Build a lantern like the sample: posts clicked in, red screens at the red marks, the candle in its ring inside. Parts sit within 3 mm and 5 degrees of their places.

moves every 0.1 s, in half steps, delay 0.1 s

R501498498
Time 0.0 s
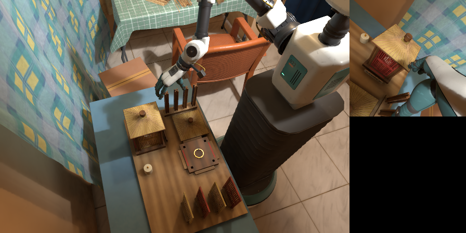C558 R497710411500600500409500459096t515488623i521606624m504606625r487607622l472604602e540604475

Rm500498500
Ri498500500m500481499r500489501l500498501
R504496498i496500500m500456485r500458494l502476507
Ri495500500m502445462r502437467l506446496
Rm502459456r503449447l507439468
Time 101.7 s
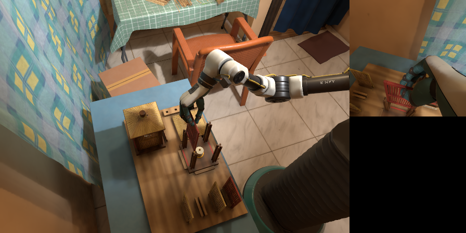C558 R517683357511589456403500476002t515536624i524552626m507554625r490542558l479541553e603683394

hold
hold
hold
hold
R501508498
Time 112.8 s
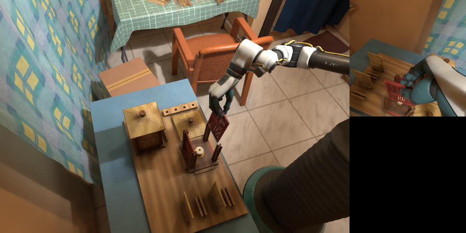C558 R544680365514590459405500468001t515537625i524553626m507553625r490542558l479541553e622673432

hold
hold
R504498501498504499500
R508500503497508498500
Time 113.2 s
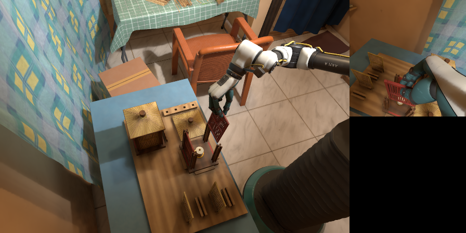C558 R543681365514590458405500468001t515537625i524553626m507553625r490542558l479541553e622673433

R509504504495510497500
R511506502495508497500
R507504500
hold
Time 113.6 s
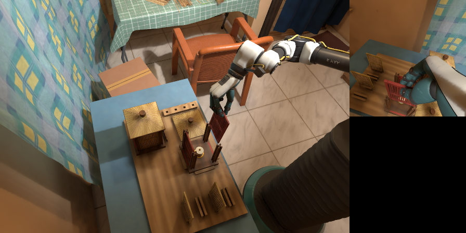C558 R545682366513588455403501474001t515537625i524553626m507553625r490542558l479541553e625667438

hold
hold
hold
R501500496
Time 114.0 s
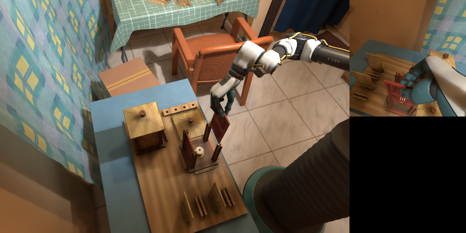C558 R545682366513588455403501474001t515537625i524553626m507553625r490542558l479541553e625667438

R501504496
R502506497
R502508497
hold
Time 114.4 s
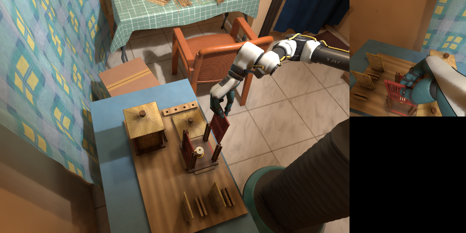C558 R545683366513588455403501474001t515537625i524553626m507553625r490542558l479541553e626668438

hold
hold
R494506498501500498500
R491518496502500494500
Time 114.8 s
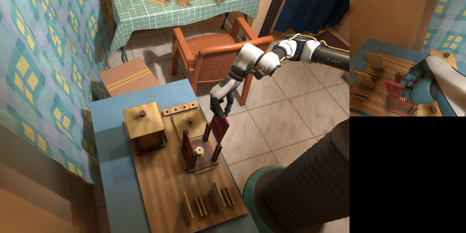C558 R545684366513588455403501474001t515537625i524553626m507553625r490542558l479541553e626668438

R489530495503500492500
R490538493503500492500
R493554496
R499570497
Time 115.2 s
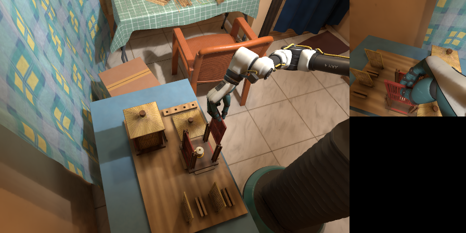C558 R543691365518588456404506474001t515537625i524553626m507553625r490542558l479541553e624680429

R503586499502500501500
R503594499503500502500
R502598497503500502500
R502592497504500501500
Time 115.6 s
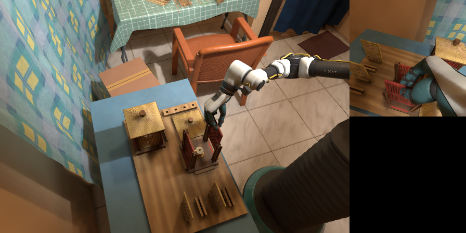C558 R543709365518589457404507474001t515537625i524553626m507553625r490542558l479541553e629689426

R502574497504500501500
R501552498
R501532498
R501522498
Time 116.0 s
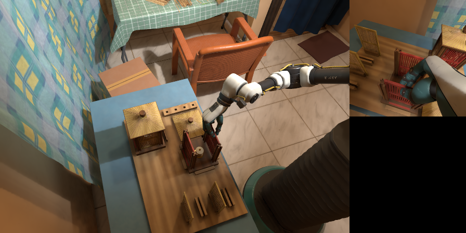C558 R543723365518589459404507474001t515537625i524553626m507553625r490542558l479541553e632696421

R501510498
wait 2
Rt501505499i499497499m500498499l500499500
Rt500502500i500499500m500499500l500499500
Rt500499500i500501500m500501500l500501500
Rt500497500i500503500m500503500l500501500
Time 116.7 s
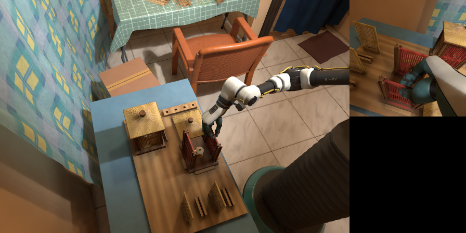C558 R543726365517590459404507474003t515536625i524553626m507554626r490542558l478541553e632697420

Rt500495500i500506500m500505500
Rt500488499i500516500m500513500r500499504l500500502
Rt500492499i500512499l501497503
Rl501498504
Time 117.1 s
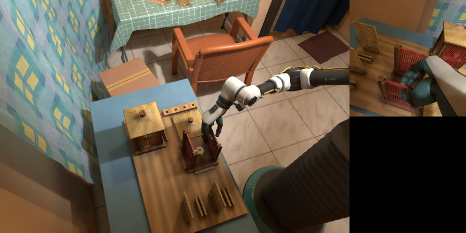C558 R543726365517590459404507474024t515526625i524566626m507565626r490541560l478541555e632697420

Ri500501500m499502500r500500502l501499502
Rr500500502l500500502
R501494498r500500502
R501482498t500501500r500500502l500500502
R501468496r500500502
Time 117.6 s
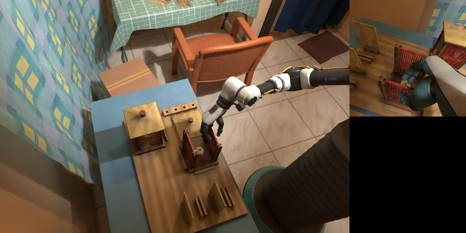C558 R543726365517590459404507474027t515525624i524567626m506567626r490541563l478539558e632697420

R494454480l501500501
R486450460499500502500r500500501
R472460429501498503500r500499501
R461474405501498503500l500500501
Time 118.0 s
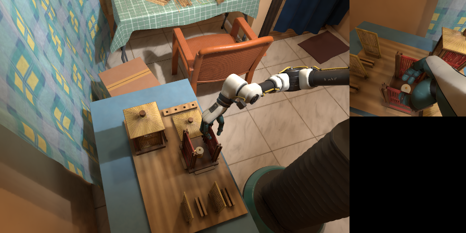C558 R541717360517590459404506474026t515526624i524567626m506567626r490541565l479539559e627699412

R457488391501498503500
R454494388499498504500
R456496392499498504500
R457496393501496503500
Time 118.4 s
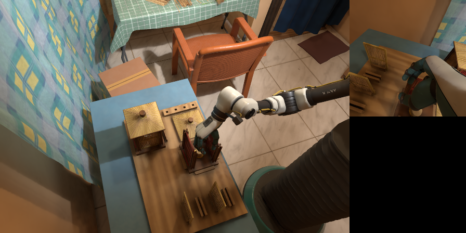C558 R532716339516590459404504472026t515526624i524567626m506567626r490540566l478539560e618703382

R459500392501496503500
R456502388499498504500
R455508387
R455512389499498504500
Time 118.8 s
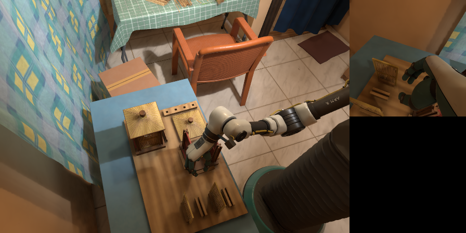C558 R523716316516590459405503469026t515526624i524567626m506567626r490540566l478539560e612696359

R459522399499498504500
R464530412
R478534445499500504500
R489528473
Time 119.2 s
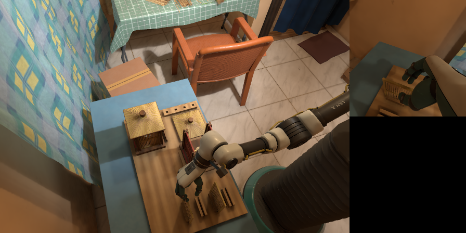C558 R516721298515590459405502468026t515526624i524567626m506567626r490540566l478539560e608687348

R496518495
hold
hold
hold
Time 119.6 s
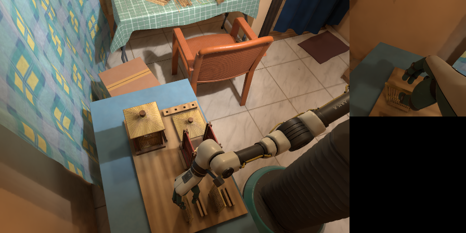C558 R514725295514590459405500468026t515526624i524567626m506567626r490540566l478539560e607684345

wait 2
R504496501
hold
R506496502
R504496501
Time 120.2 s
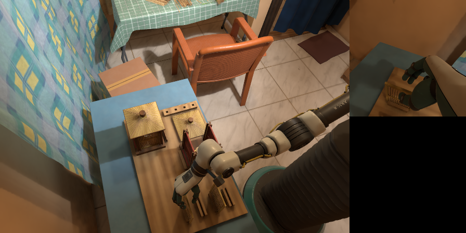C558 R514725295514590459405500468026t515526624i524567626m506567626r490540566l478539560e608685346

hold
hold
R503506499t500505500i500494500m500494500
R504518498
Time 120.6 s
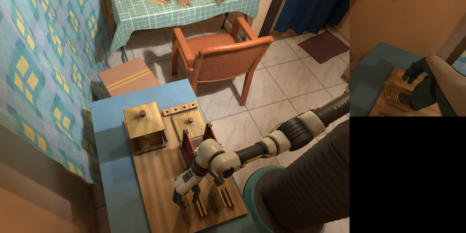C558 R514725295514590459405500468026t515526624i524567626m506567626r490540566l478539560e608685346

R504524498i500493500m500494500
R502522497t500504500i500493499m500494499
R502512497t500504500i500494500m500494500
R504504498t500504500i500494500m500495500
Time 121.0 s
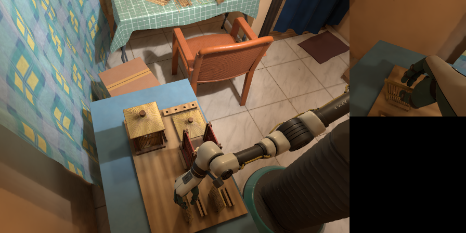C558 R514730295514590459405500468011t515532624i524558625m506559625r490540566l478539560e607684345

Rt500504500i500495500m500495500
Rt500504500i500495500m500494500
Rt500501500i500498500m500498500
Rt500505498i499497498m500499498l501500499
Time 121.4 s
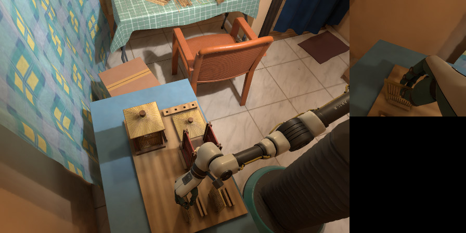C558 R514731295514590459405500468003t515535625i524554626m506554626r490540566l478539560e608685345

Rt501508497i499496498m500498498r500500497l501500497
hold
Rt501508498i499495499m500496499r500500497
Rt500507498i498494498r500500497l501500498
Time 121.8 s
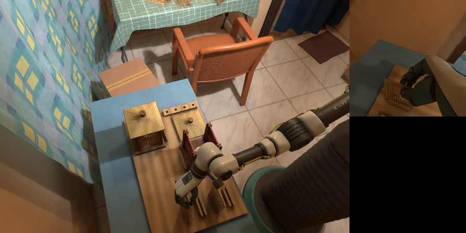C558 R514731295514590459405500468002t515537624i524553626m506553625r490540563l479539557e608685345

Rl501500498
Rr500500497l500500498
Ri499496498r500501497l500500498
R503494499
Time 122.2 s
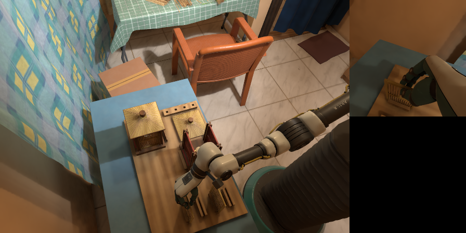C558 R514731295514590459405500468001t515536624i524552626m507553625r490540560l479540555e608685345

R503482499t501508498l500501498
R503466499
R503446499500502500500r500501499
R505430503500504500500
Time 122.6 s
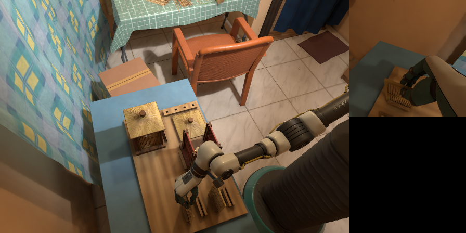C558 R514726295514590459405500468001t515536624i524553625m507553625r490541558l478540553e608685345

R512418515500514500500
R520418532500526500500
R525426543500536500500
R527436546500540500500
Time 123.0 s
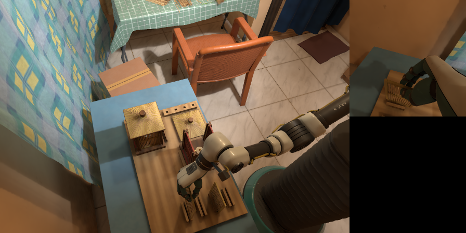C558 R516710300507590457401500484001t515536624i524553625m507553625r490541558l478541553e612690346

R527446546500542500500
R525452545500542500500
R525456545500542500500
R525458545501542498500
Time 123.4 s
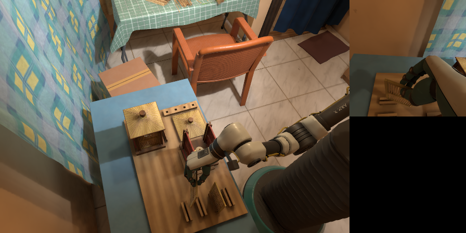C558 R520701310494590457401499513001t515536624i524553625m507553625r490541558l478541553e617696346

R525460545501540498500
R525458545500540500500
R524460547500542500500
R525460545500542500500
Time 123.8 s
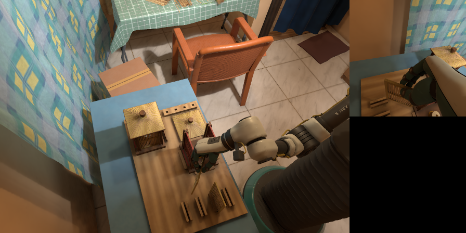C558 R524694319484590459407500537001t515536624i524553625m507553625r490541558l478541553e619697345

R524460544501540498500
R524458544501542498500
R524456544501542498500
R525458543500542500500
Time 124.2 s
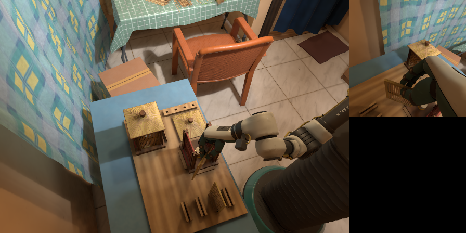C558 R528686329472590467424500565001t515536624i524553625m507553625r490541558l478541553e619696342

R524460544502542501500
R525462545502540501500
R525466543501540498500
R524472544500540500500
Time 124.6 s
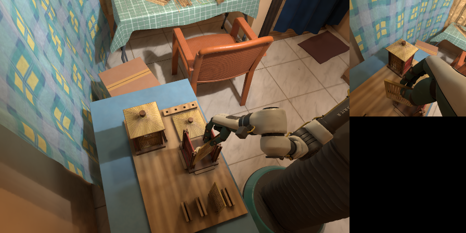C558 R532679339463590476445500584001t515536624i524553625m507553625r490541558l478541553e618693340

R523484541500540500500
R521496538500534500500
R515510524501524498500
R508518513501512498500
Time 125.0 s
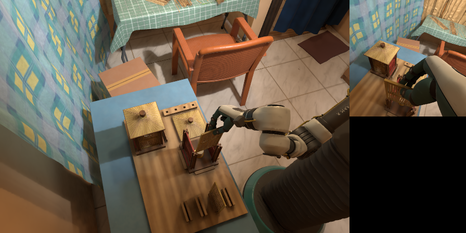C558 R535678347459590485466500594001t515536624i524553625m507553625r490541558l478541553e617693341

R505516503
R503504499500502500500
hold
hold
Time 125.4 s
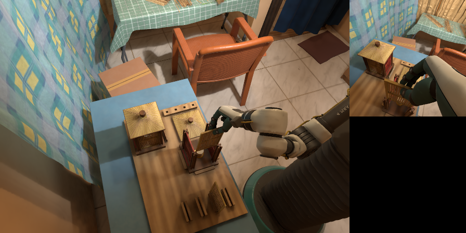C558 R535680348459590486468500595001t515536624i524553625m507553625r490541558l478541553e618694342

hold
hold
Rt502508498i499496499m499496498r500501499l501500501
hold
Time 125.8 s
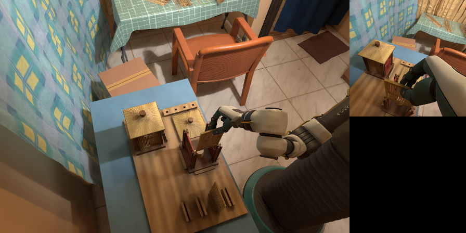C558 R535680347459590486468500595001t515536624i524553626m507553625r490542558l478541553e617694342

hold
hold
hold
hold
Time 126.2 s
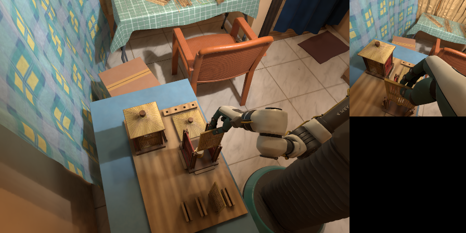C558 R535680347459590486468500595001t516536624i524553626m506553625r490542557l479541553e617694342

hold
hold
hold
R502504497
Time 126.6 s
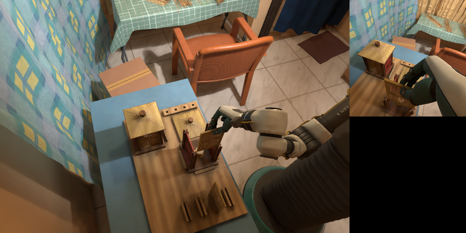C558 R535680347459590486468500595001t516536624i524553626m506553625r490542557l479541553e617694342

R501514496
R501518496
R501514498
R503506499
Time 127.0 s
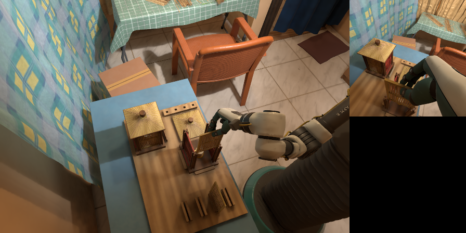C558 R535683347459590486468500595001t516536624i524553626m506553625r490542557l479541553e619695342

hold
hold
R504496498
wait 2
R503506502499500502500
R507518504496498502500
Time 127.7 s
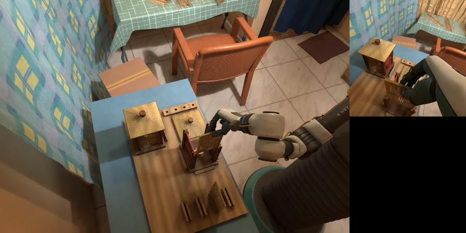C558 R535684347459590486468500595001t516536624i524553626m506553625r490542557l479541553e619696342

R506534506496498502500
R506544506
R503564502499500502500
R504578498
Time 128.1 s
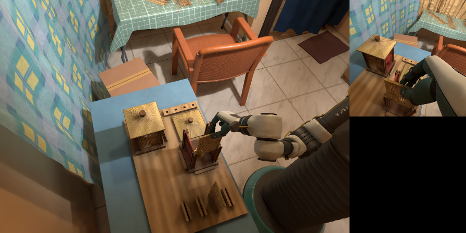C558 R535691348458589484468502595001t516536624i524553626m506553625r490542557l479541553e622700345

R504590498
R504594498
R503594499
R503584499
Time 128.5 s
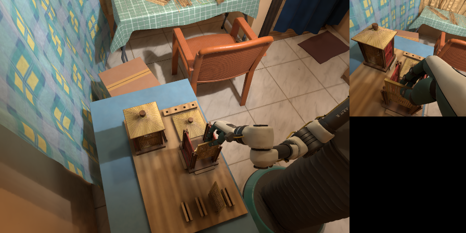C558 R536711348458589484468502595001t516536624i524553626m506553625r490542557l479541553e632709350

R503566499
R503544499
R503526499
R503518499
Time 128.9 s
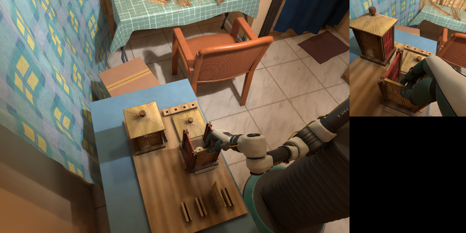C558 R535723348458589484468502595001t516536624i524553626m506553625r490542557l479541553e635711352

R503508499
hold
hold
Rt501504499i499498499m500498499
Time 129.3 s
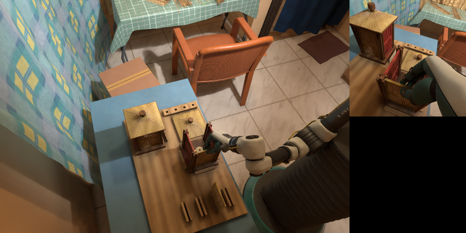C558 R536726348458589484468502595002t516536625i524554626m506553625r490542557l479541553e636712352

Rt499500500i500499500m500499500
Rt500498500i500502500m500502500
Rt500496500i500504500m500504500
Rt500490500i500514500m500513500r500500502l500500502
Rt500489500i500514500m500513500l500500503
Rt500494500i500509500r500498506l500500503
Rr500498505l500500503
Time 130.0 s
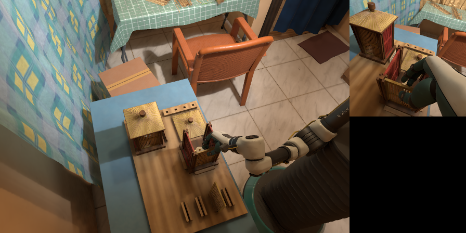C558 R536726348458589484468502595025t516526625i524566626m506565625r490542559l479540555e636712352

Rt500501500r500499504
hold
R504490498r500500502l500499501
R504476498
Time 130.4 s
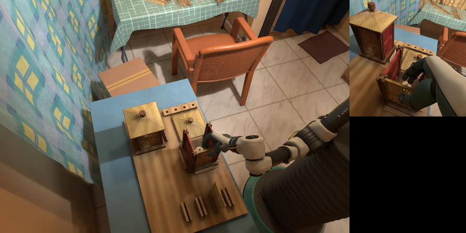C558 R536726348458589484468502595026t516526625i524567626m506567625r490541564l478540558e636712352

R503458495500496500500
R504440491500490500500l501500501
R505440482500480500500
R507458471502470501500l500500501
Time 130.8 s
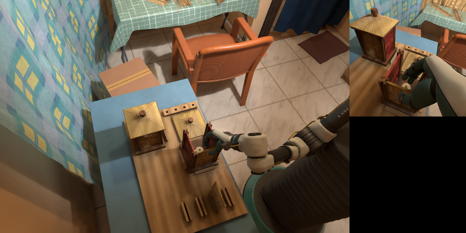C558 R536717347459589482463502593026t516526625i524567626m506567625r490540566l479540559e634710350

R510480463502460501500
R511494462502456501500
R509500461500456500500
R509506461500458500500
